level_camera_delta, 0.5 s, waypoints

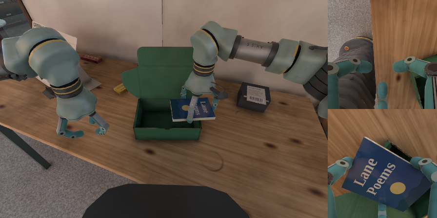R 116 397 407, 1 100 -1, -100 0 -7, 116, tips 0 -65 148, 55 31 147, -60 34 147. L -217 373 285, 0 100 0, -14 0 99, 40, tips 0 28 133, 24 -14 133, -25 -14 132. Base. Head 2 45. Camera 521, 0 71 71, 100 0 0

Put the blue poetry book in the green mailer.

R407543523500509500486t500507501i485493501m514494502 L499500500500500500501t500500500i500500500m500500500 B500500500 E500500
